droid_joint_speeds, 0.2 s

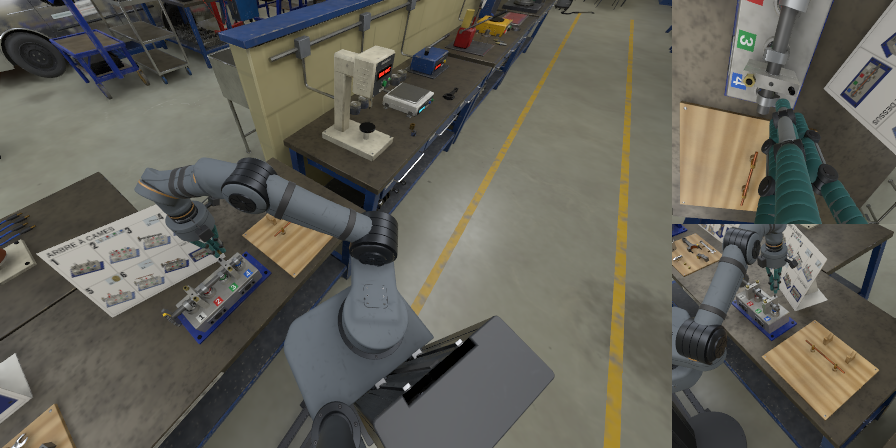R joints 35 -83 58 51 -24 85 -146, 515 278 194, -1 -1 -100, 18 98 -1, 12. Torso joints 842. Base. Camera 2 132 856, 49 -30 -81, -52 -85 0

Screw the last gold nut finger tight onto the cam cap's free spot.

[-0.31, 0.26, 0.09, -0.08, 0.00, -0.01, -0.44, 1.00, -0.021, 0.000, 0.000, 0.00]
